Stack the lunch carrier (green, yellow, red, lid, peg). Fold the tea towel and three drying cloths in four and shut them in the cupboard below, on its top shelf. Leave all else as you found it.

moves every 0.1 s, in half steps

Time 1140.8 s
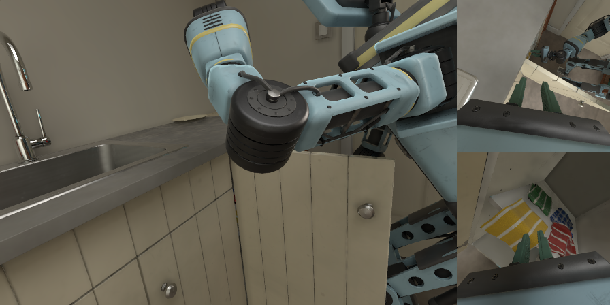C515 R519619469419540543497424565017e632588480 L504515413517588544593500464031e509513329

R520486504474516504500
R517486507474516504500
R516486509474518504500
R515486511474518504500
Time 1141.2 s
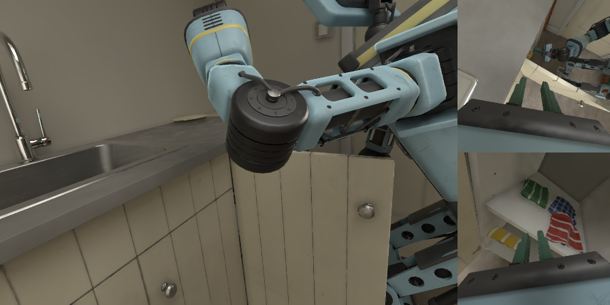C515 R524616471424548544509441580017e636589478 L504515413517588544593500464031e509513329

R514486513472516503500
R512484514472516503500
R512484512474518504500
R512484512474518504500
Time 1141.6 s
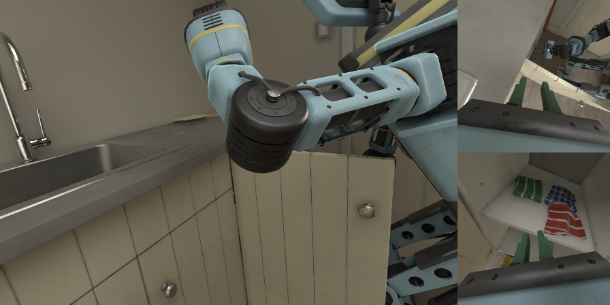C515 R527613474428555543522459589017e639589475 L504515413517588544593500464031e509513329

R514486513474516504500
R514486513474516504500e509500495
R512486512472516503500e507500494
R512486512472516503500e508502491
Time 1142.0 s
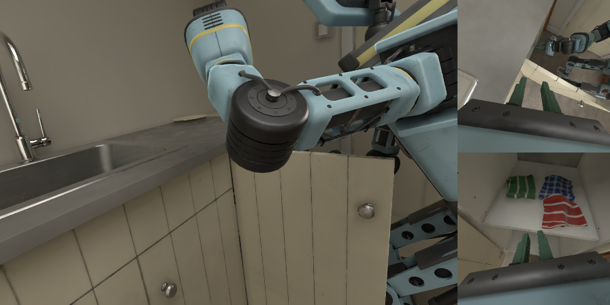C515 R530610476431561540534478592017e641590474 L504515413517588544593500464031e509513329

R512486512474518504500e507502488
R511486511476516505500
R509488508479514504500
R508492506486510503500
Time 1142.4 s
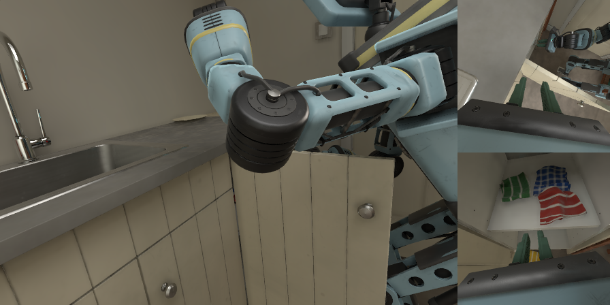C515 R532607479434566536545497589017e643590471 L504515413517588544593500464031e509513329

R505494504493504501500
R501498503
hold
R500500500500500500500
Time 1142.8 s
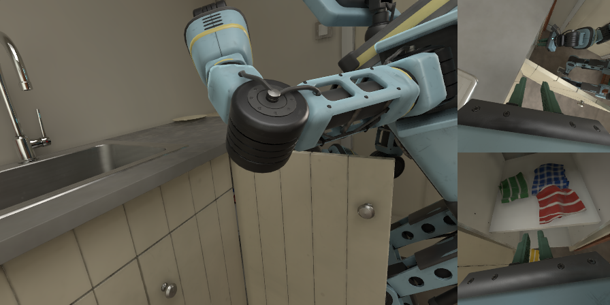C515 R533606479434567535547500588017e643590471 L504515413517588544593500464031e509513329

hold
hold
R503506499499500497500
R508512497496500494500
R517524492493500486500
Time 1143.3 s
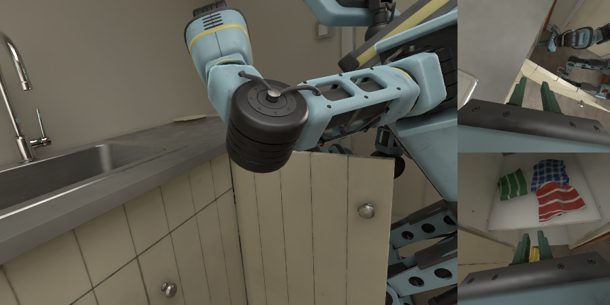C515 R534608479436570534547500588017e643590470 L504515413517588544593500464031e509513329

R525536487490498478500
R533546484488496473500
R538552482487496470500
R540552482487498470500
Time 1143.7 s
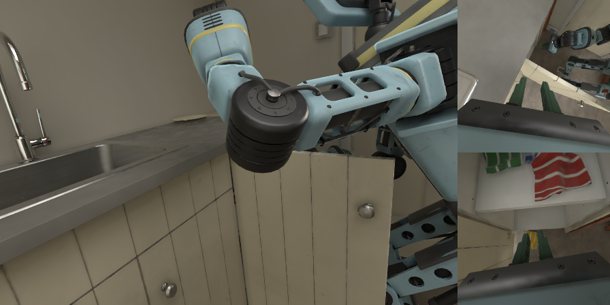C515 R542618475452584525545499590017e643590469 L504515413517588544593500464031e509513329

R538552482487498470500
R538550482485498470500
R540550482485496470500
R538550482485496470500
